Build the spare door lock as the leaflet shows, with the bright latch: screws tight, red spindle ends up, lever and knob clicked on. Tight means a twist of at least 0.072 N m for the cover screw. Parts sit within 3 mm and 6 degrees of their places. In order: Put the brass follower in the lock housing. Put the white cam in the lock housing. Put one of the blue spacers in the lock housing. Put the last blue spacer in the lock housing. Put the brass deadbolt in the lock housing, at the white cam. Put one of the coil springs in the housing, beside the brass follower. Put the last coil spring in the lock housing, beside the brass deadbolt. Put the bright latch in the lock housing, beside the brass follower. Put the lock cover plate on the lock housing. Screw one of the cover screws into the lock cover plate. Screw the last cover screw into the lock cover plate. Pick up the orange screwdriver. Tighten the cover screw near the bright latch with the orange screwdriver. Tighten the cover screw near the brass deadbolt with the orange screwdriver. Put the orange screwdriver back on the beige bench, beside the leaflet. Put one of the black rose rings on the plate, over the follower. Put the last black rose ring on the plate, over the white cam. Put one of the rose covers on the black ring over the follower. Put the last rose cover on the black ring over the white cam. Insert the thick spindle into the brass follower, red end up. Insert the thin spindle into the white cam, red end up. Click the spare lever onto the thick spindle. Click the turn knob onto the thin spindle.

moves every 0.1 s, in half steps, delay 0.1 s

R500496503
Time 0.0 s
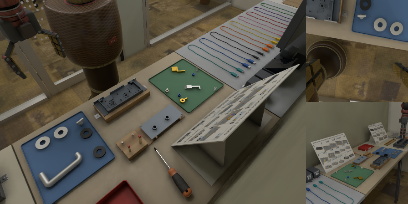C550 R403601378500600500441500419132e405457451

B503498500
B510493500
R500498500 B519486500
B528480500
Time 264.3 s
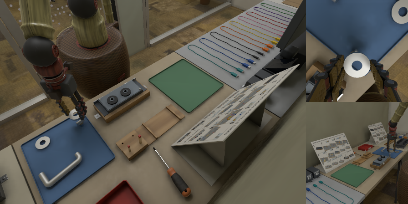C550 R427642361499600498400499510051e420502439

R601484576
R601484576
R601484573
R598486574
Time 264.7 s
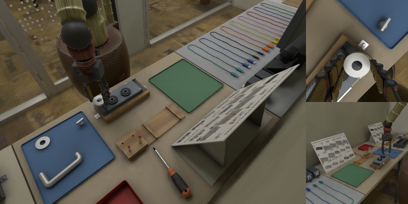C550 R448639377499600498400499510051e424498451

R594490569
R582496561
R559510546
R535520527
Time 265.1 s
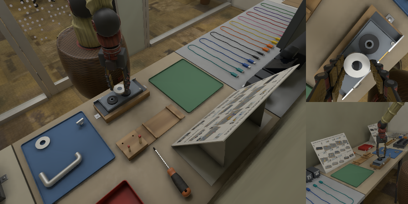C550 R465639390499600499400499510051e427497456

R515518511
R503510503
hold
hold
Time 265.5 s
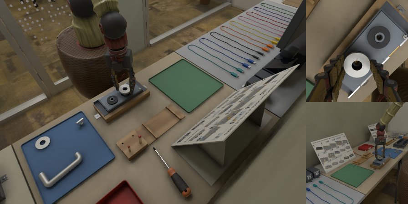C550 R467642391500600500400500510051e429498454

hold
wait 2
R499498499
hold
R497498500
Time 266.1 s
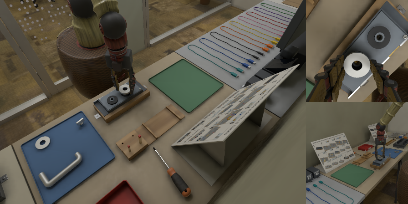C550 R467642391500600499400500510051e429498454

hold
hold
R499506501
R499514501
R499516501
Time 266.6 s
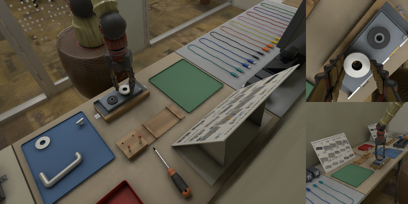C550 R467643391500600500400500510051e429499453

R499512501
R499506501
hold
hold
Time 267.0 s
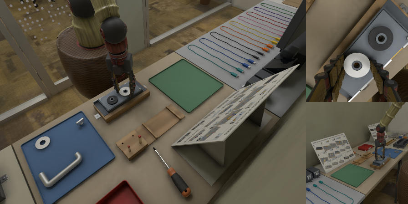C550 R467646391500600499400500510051e430500452

R499498501500500500510
R499498501500500500505
hold
hold
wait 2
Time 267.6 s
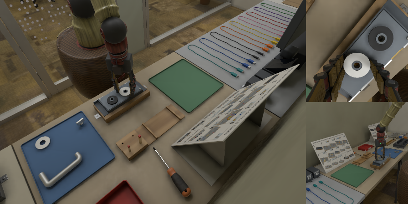C550 R467646391500600500400500510056e430500452

hold
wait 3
R497468500
R490444493499500499507
R458450469499498499500
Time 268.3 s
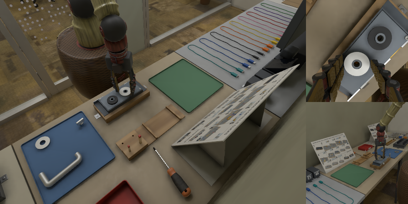C550 R466640390501600499400501510056e428498455

R418476444500494500500
R399498427501494501500
R393508421501494501500
R392512423500494503500
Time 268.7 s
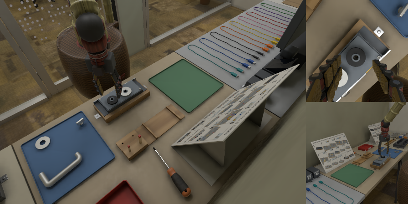C550 R448638376502600500400502506063e424498449

R393512424499494501500
R393512427497492503500
R393512427497492503500
R395512425499494504500
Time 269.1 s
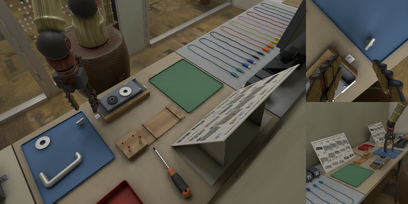C550 R425641360502600500400502500063e419501437

R395512425499494504500
R395512425497494503500
R396514427497494503500
R404518433497494503500
